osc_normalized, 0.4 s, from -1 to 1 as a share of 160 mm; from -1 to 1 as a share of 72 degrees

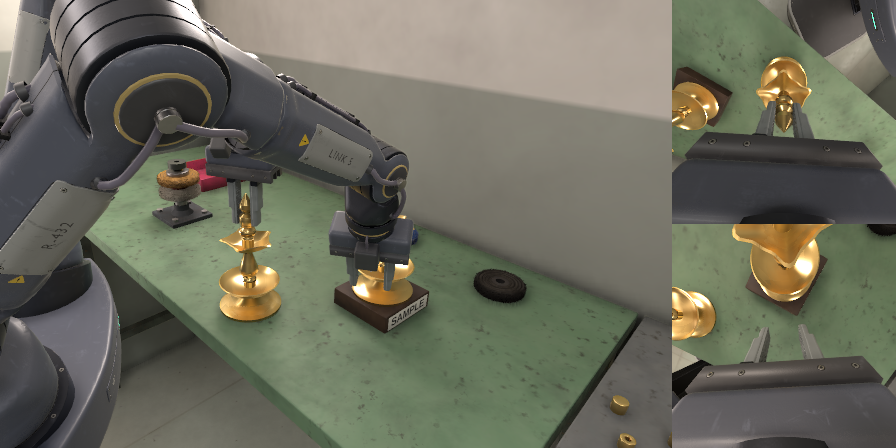R 556 -94 122, 21 31 -93, 84 -55 0, 41. L 398 70 177, 0 1 -100, -81 59 0, 23. Base. Camera 272 -656 510, 33 84 -43, 94 -35 4

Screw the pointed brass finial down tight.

[0.000, 0.000, 0.000, 0.000, 0.000, 0.000, 0.25, 0.000, 0.000, 0.000, -0.001, 0.000, -0.432, 1.00, 0.000, 0.000, 0.000]
